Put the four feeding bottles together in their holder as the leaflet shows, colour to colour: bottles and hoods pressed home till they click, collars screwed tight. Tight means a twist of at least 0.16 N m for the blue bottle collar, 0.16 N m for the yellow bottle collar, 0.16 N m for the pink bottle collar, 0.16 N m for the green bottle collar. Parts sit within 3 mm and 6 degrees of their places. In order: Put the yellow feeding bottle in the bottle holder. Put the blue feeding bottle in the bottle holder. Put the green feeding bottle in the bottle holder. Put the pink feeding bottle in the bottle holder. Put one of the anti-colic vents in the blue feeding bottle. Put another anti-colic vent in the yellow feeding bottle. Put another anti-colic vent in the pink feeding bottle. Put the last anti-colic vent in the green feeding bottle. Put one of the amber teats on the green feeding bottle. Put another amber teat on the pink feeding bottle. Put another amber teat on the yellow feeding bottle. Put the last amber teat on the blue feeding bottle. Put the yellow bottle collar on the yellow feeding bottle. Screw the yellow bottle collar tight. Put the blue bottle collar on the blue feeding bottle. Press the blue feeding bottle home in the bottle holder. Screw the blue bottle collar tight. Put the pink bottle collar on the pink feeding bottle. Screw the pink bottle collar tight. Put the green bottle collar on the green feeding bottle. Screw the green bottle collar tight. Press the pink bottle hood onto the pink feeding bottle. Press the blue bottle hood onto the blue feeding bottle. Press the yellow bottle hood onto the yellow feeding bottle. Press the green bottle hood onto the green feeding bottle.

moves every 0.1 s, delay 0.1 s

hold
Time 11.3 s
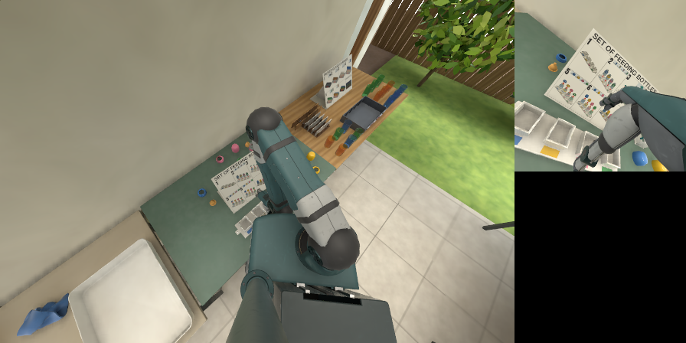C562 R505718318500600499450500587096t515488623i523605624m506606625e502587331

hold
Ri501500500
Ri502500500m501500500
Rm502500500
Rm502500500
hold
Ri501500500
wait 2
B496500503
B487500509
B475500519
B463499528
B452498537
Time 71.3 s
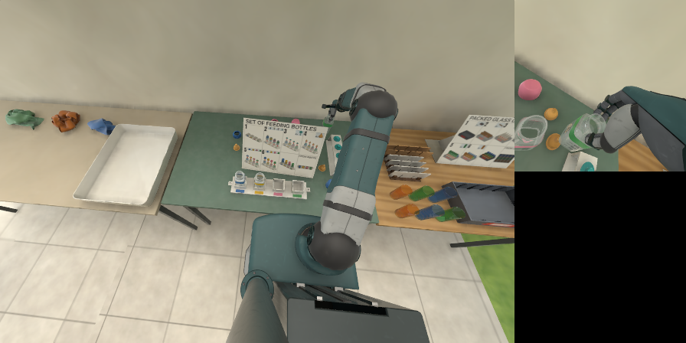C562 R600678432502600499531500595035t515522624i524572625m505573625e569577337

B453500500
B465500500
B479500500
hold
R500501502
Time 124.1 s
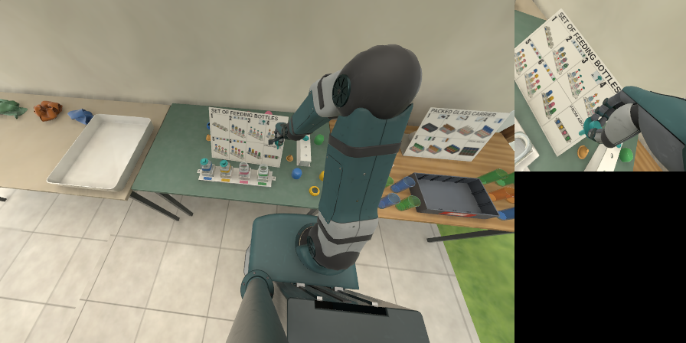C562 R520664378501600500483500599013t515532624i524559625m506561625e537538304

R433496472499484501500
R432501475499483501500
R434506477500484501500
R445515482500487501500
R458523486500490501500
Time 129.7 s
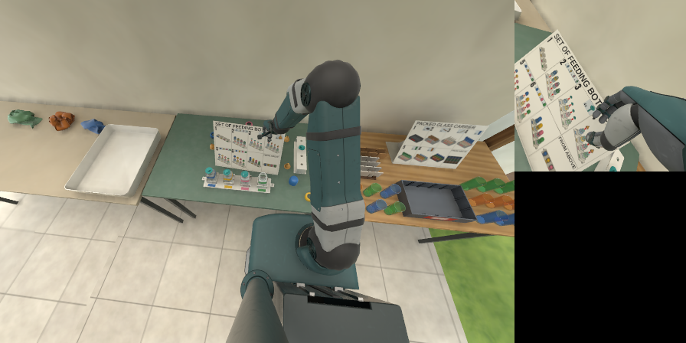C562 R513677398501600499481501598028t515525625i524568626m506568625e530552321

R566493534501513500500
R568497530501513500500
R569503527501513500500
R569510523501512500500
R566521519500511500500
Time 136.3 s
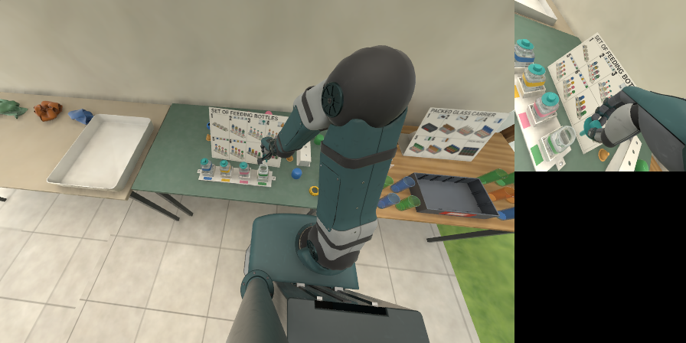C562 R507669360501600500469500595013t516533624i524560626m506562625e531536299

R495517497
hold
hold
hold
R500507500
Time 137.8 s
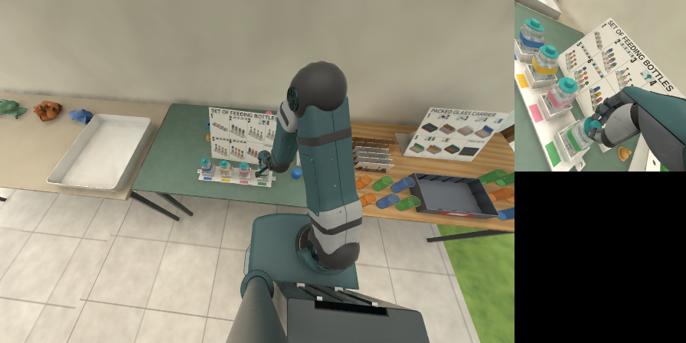C562 R504690359498600500470499595015t516532624i524561626m506562625e523551317

R500499500t500495500i500505500m500505500
Rt500494500i500507500m500506500
Rt500496500i500505500m500503500
Ri500502500
hold
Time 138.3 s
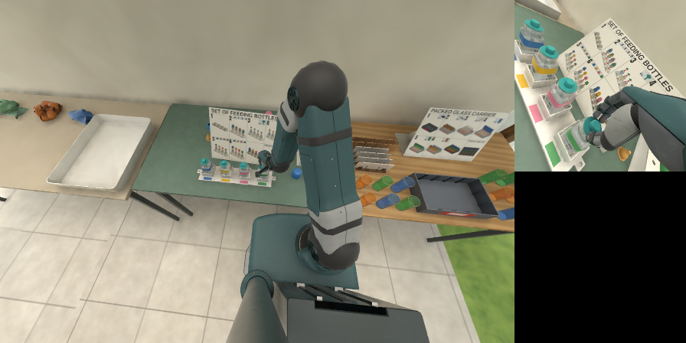C562 R504690359498600500470499595028t515526624i524568626m506568625e523551317

R502499501500501500500
R510496507500503500500
R520492515500506500500t500494500i500506500m500506500
R534489525500510500500
R545488532500513500500t500495500i500505500m500505500
R552489534500513499500
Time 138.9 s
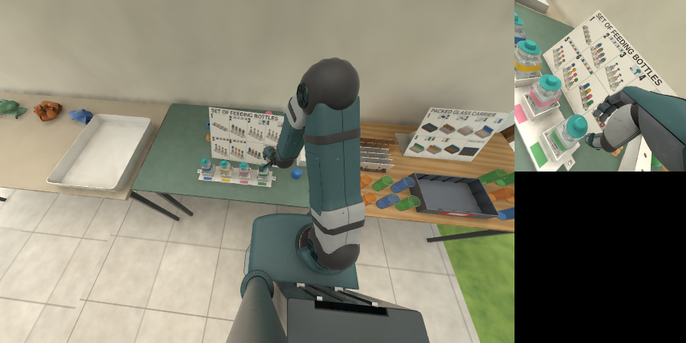C562 R512687365498600501479499598036t515522624i524572626m506573625e529549317

R555492535500513499500
R556500536500513499500t500499500
R553509536500511499500
R542521533500508499500
R529530529500505499500
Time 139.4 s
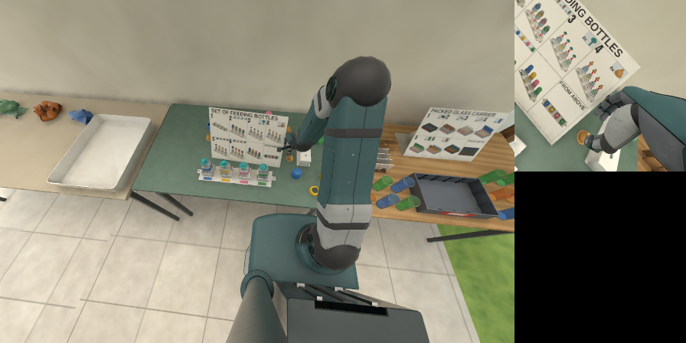C562 R539685384499600500502500600040t515519624i524574626m506574625e543551321

R517540522
R509544515
R503539508
R501529502
R500516499
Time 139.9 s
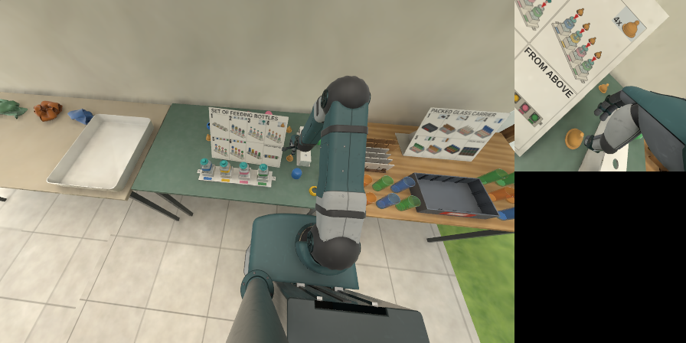C562 R547704394500600500507500600040t515519624i524574626m506574625e547569334

hold
hold
hold
R499507496
R498514493500499500500
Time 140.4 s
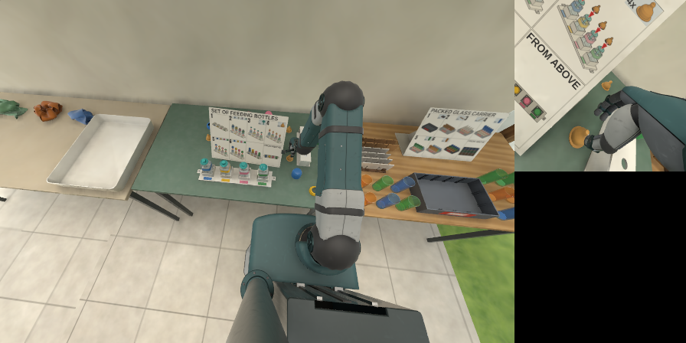C562 R547708394500600500506500600040t515519624i524574626m506574625e547572336

R498519494
R499521498t500505500i500494500m500495500
R500520499
R500516499i500494500m500495500
R500509500t500504500i500494500m500495500
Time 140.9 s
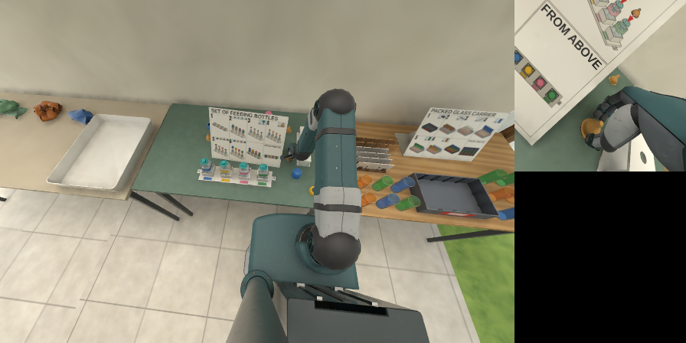C562 R546718392500600500506500600031t515523624i524569626m506570625e547580340

R500504500t500504500i500494500m500495500
Rt500502500i500498500m500499500
Rt500507499i499498499m500499499
Rt501511497i499496498m500497498
Rt501512497i499495498m500496498
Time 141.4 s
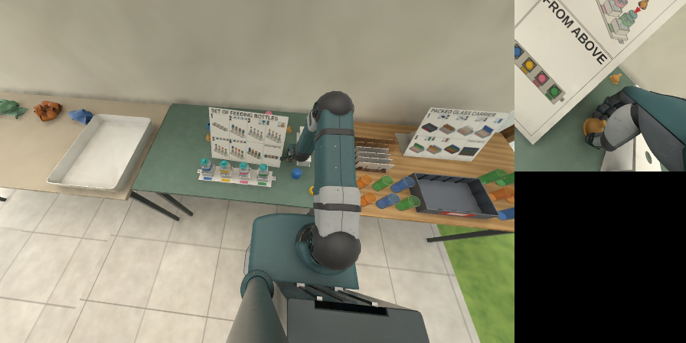C562 R546720392500600500506500600027t515525624i524566626m506568625e547582341

Rt501512497i499493498m500494498
hold
R500498500
R500487499
R500473498
R499457492
R496447485500499500500
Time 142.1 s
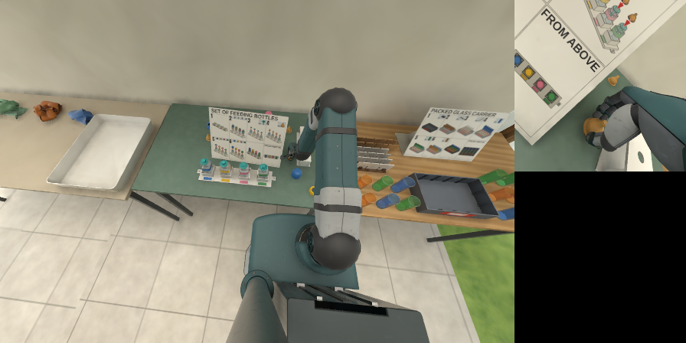C562 R546715391500600500506500600027t515525624i524566625m507568625e547577339

R487445479499497500500
R477448475499495500500
R467454473499492500500
R459460472500490500500
R453466471500488500500
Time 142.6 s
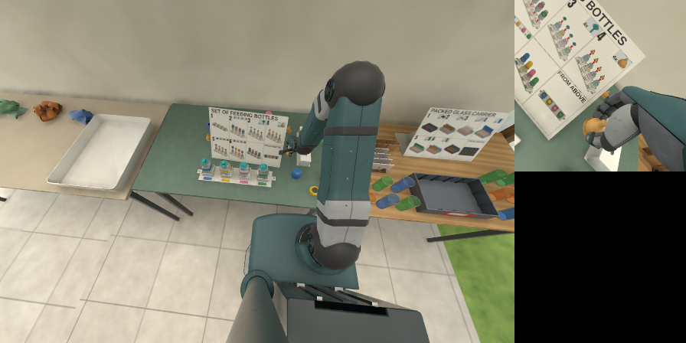C562 R538688381500600500499500600027t515525624i524566625m507568625e542552322

R449471470499487500500
R447478468499486501500
R449487468499486501500
R458502474499489501500
R469515481499492501500
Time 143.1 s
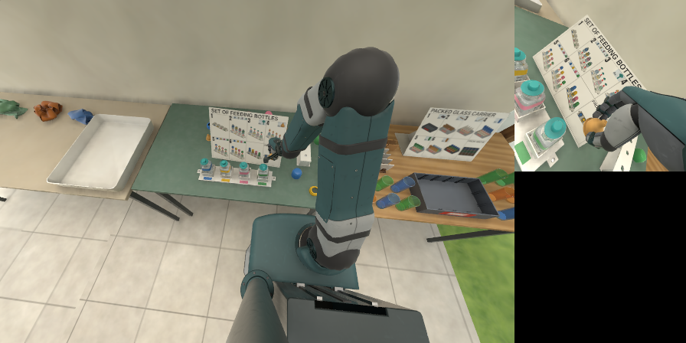C562 R513674365500600501476499597027t515525624i524566625m507568625e532540306

R482523489499495500500
R491523495
R496515498
hold
hold
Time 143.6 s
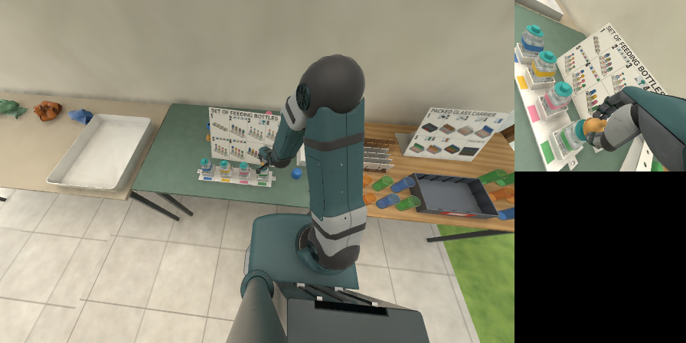C562 R505683359500600500468501595027t515525624i524566625m507568625e525545312

hold
R498506500501499500500
R497513499
R497514499
R499510500t501509498i499495499m500495499
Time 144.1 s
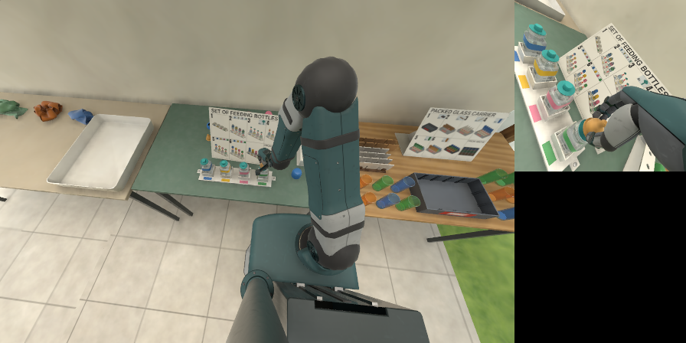C562 R504686359500600500467500594027t515525624i524566625m507568625e524548314

R500505500t500503500i500498500m500498500
R500501500t500499500i500501500m500501500
R500499500t500497500i500503500m500503500
R500499500t500495500i500505500m500505500
Rt500495500i500508500m500506500
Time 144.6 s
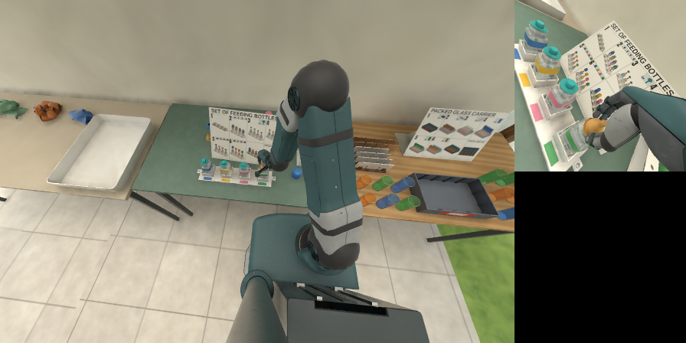C562 R504688359500600500467500594030t515523624i524568626m507569625e523550316

Rt500497500i500505500m500504500
Rt500499500
hold
R501498500
R505491503500502500500
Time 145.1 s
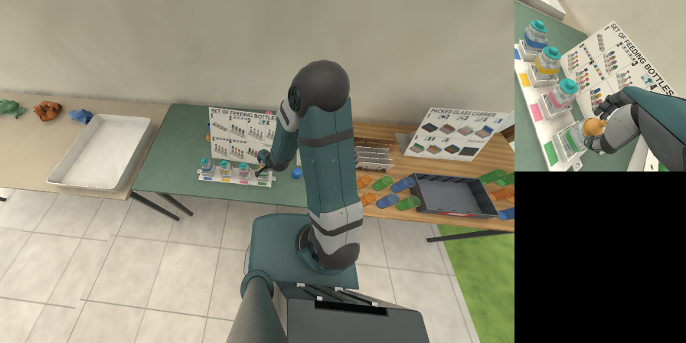C562 R504688359500600500467500594041t515519624i524574626m507575625e523550316

R512483508500504500500
R525480518500508500500
R539482528500513501500
R548487535500516501500
R553490539500516501500
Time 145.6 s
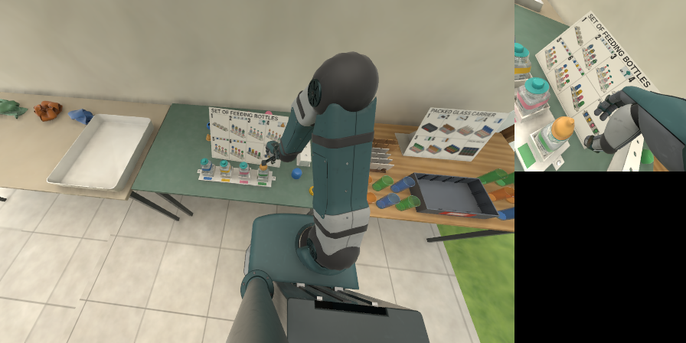C562 R516680368499600500481499598041t515519624i524574626m507575625e530545312

R553494542500515501500
R552497545500514501500
R550499548500513501500
R547500551500512501500
R540501555500509501500
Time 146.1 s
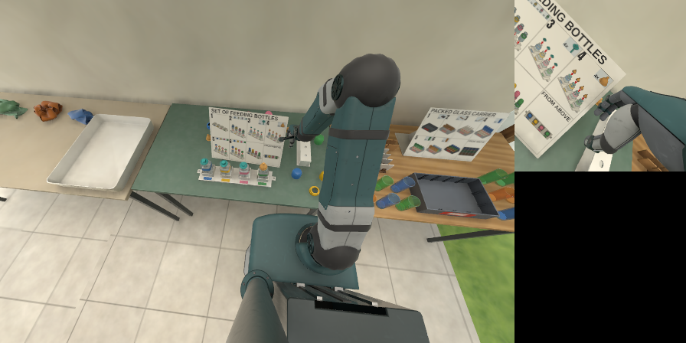C562 R541678391496600500507500600041t515519624i524574626m507575625e543548318

R533502558501507501500
R524503562501505501500
R516505564501503501500
R506511564501502501500
R498518562501500501500
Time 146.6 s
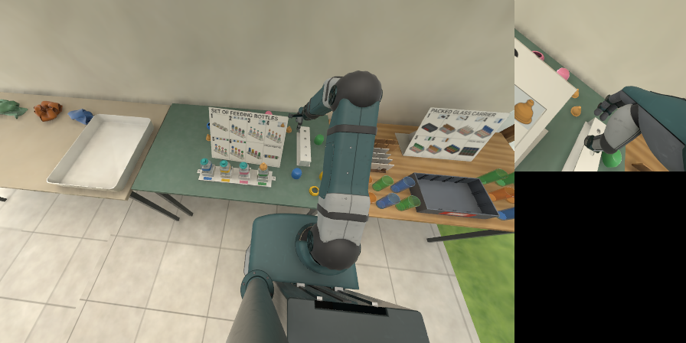C562 R553679423494600500517501598041t515519624i524574626m507575625e549563330

R492528555
R488537545502499501500
R489546532502499500500
R492550520502499500500
R495543509
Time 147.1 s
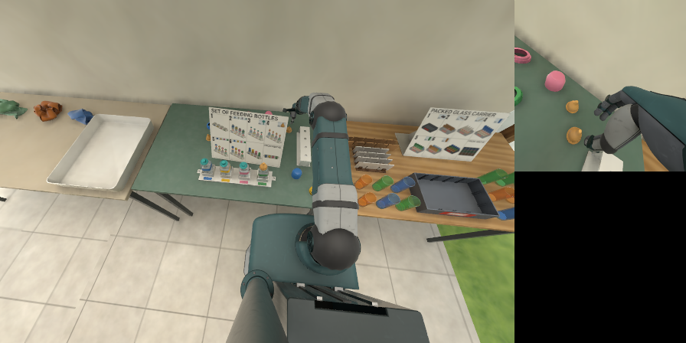C562 R550697447493600500516501599041t515519624i524574626m507575625e548593344

R497531503
R498516500
hold
hold
hold
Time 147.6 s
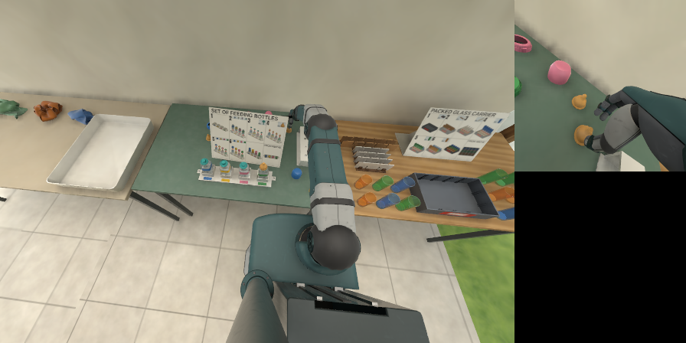C562 R549708448492600501516500599041t515519624i524574626m507575625e548606346

R501508500
R502515501
R502521500
R501522500t500506500i500494500m500495500
R500519500
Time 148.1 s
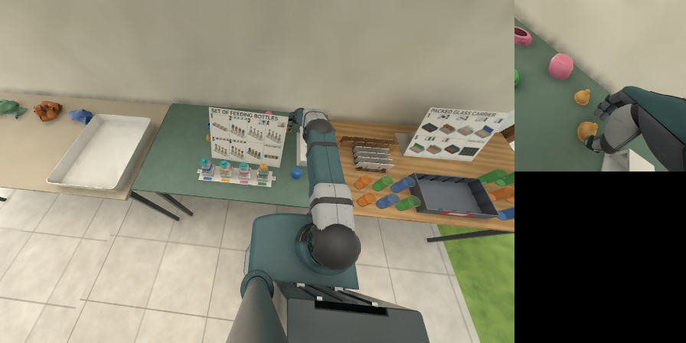C562 R549715448493600501516500599040t515519624i524574626m507575625e548612346

R500515500t500505500i500494500m500495500
R500509500t500504500i500494500m500495500
Rt500501500i500497500m500495500
Rt500502499m500499499
Rt501507498i499497499m500499499
Rt501512497i499495498m500497498
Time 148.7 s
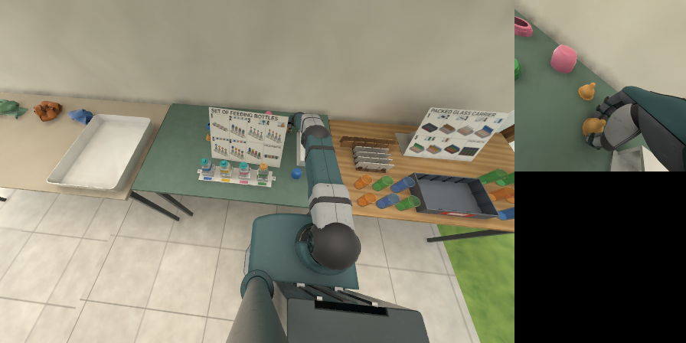C562 R549720448493600501516500599029t515523625i524567626m507568625e548619346

Rt501512497
Rt501512498i499494499m499495499
R500500500t501511498i499494499
R500497500
R500484500
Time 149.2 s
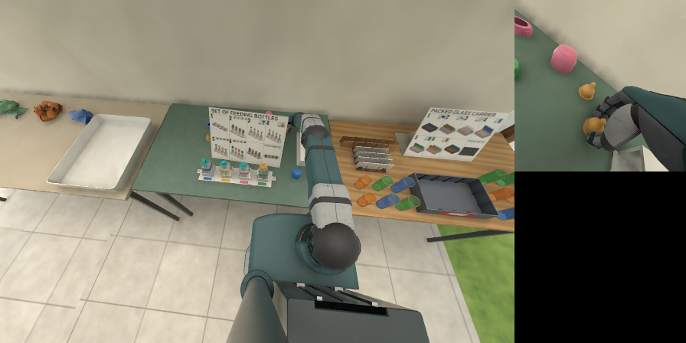C562 R549720448493600501516500599027t515526624i524567626m506568625e548619346

R499467500
R497450498
R495440497499499500500
R492435495
R488435493499498500500
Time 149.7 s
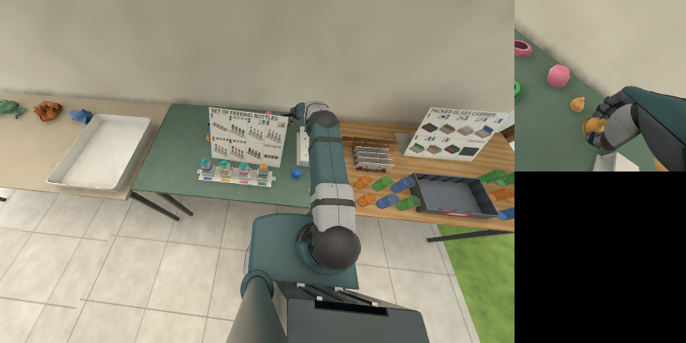C562 R548701448493600502516500599027t515526624i524567626m506568625e547599345

R483436490500497500500
R478438487500496500500
R472442482499496500500
R466447478499495500500
R461455473499494500500
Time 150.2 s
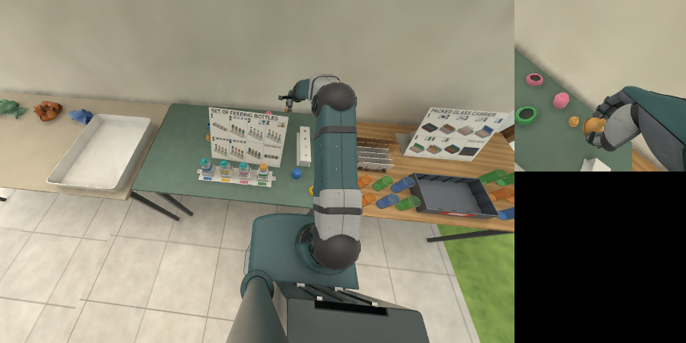C562 R540671443493600502511499599027t515526624i524567626m506568625e543571336

R456462468499493500500
R453471462499492500500
R451479458499491500500t500510498m501495498
R451487454499490500500
R453494452499490500500
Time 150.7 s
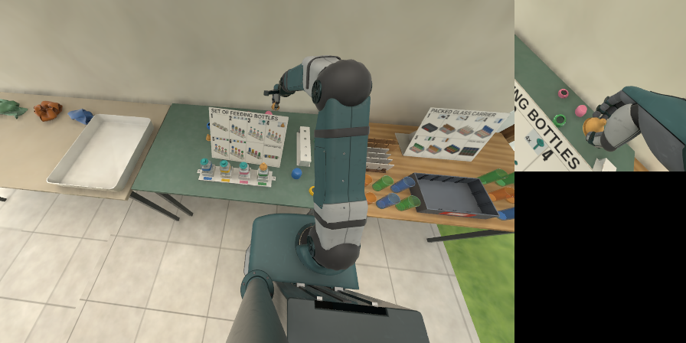C562 R519651426492600501499499600027t515526624i524567626m506568625e535551320

R455501449499490500500
R457505447499490500500
R459510445499490500500
R462514443499490500500
R466519443499490500500
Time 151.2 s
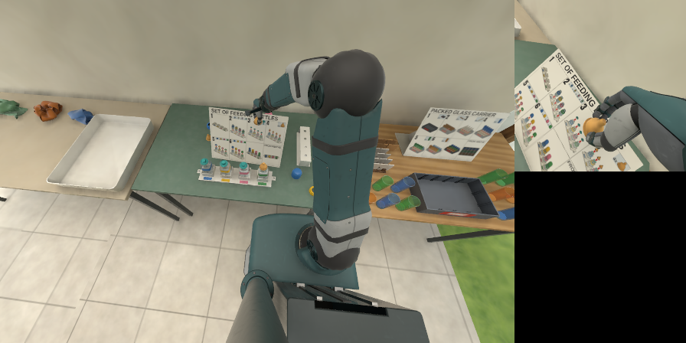C562 R495650397493600499479499598027t515525624i524566626m507568625e528541306

R470524443499490500500
R475532447499491500500
R479540451499492500500
R485547464499494501500
R490549476499496501500
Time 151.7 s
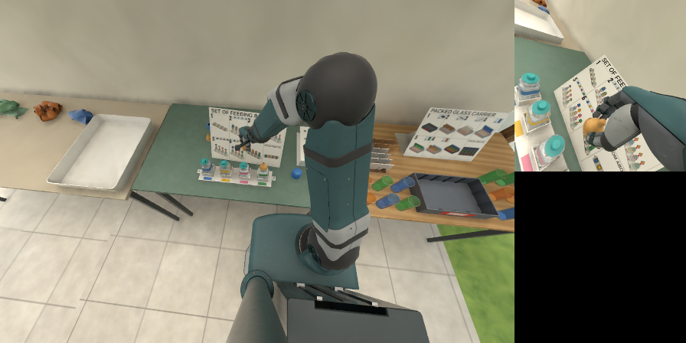C562 R482665369494600498463500593027t515525624i524566626m507568625e522539301

R495542487
R498530495
R499515498
R499505499
hold
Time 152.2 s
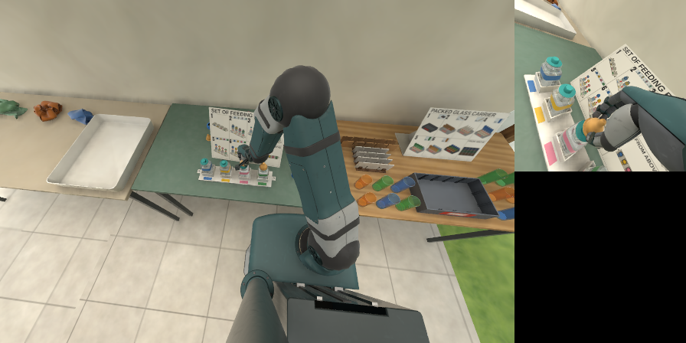C562 R479683362493600497460500591027t515525624i524566626m507568625e514549311

hold
R499506500
R497512500500500501500
R498513500
R499510500t500509498i499496499m500497499
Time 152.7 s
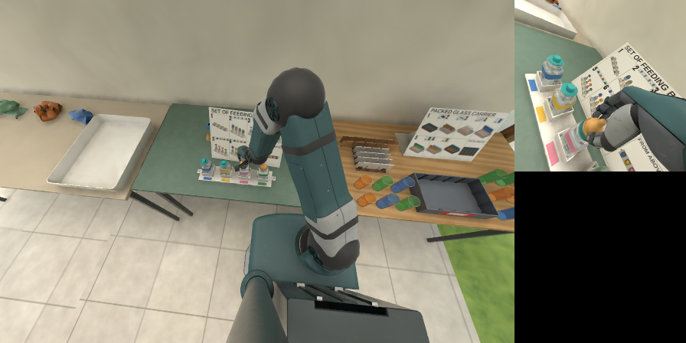C562 R479686362493600497460500591027t515525624i524566626m507568625e512551313

Rt500503500i500499500m500499500
Rt500499500i500501500m500501500
R501499500t500497500i500503500m500503500
Rt500495500i500505500m500505500
R500499500t500494500i500508500m500506500
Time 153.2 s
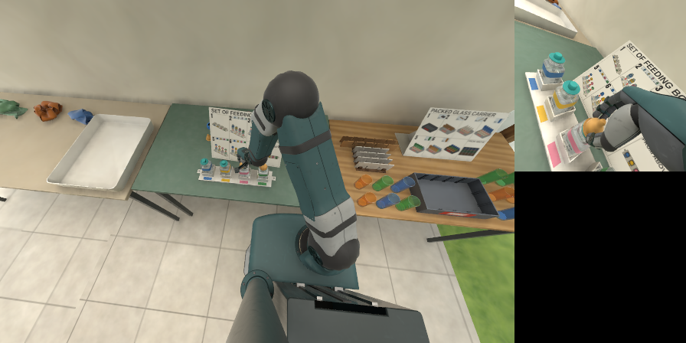C562 R478688362492600497460500591030t515523624i524568626m507570625e512553314

Rt501497500i500506500m500504500
Ri500503500
hold
R501498500i500499500
R505490501500501500500
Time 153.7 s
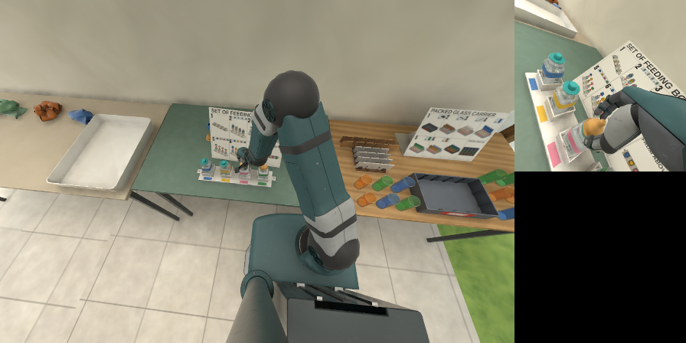C562 R478688362492600497460500591041t515519624i524575626m507575625e512553314

R511480503500503500500
R527474507500507500500
R543474510500510500500
R555478511500513500500
R561484510500515500500
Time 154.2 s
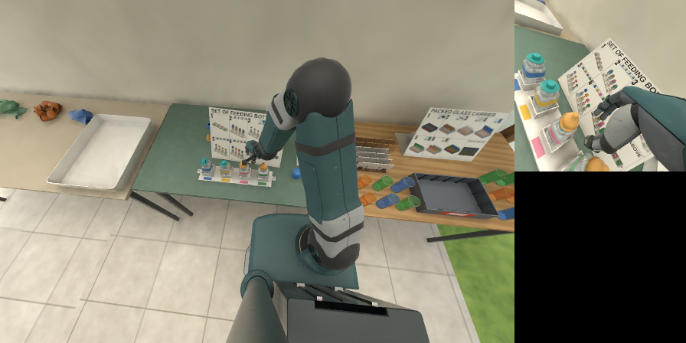C562 R491677365492600498470499595041t515519624i524574626m507575625e520545309

R566488507499516500500
R567491503499516499500
R566493498500516499500
R561495496500515499500
R549497495500512499500
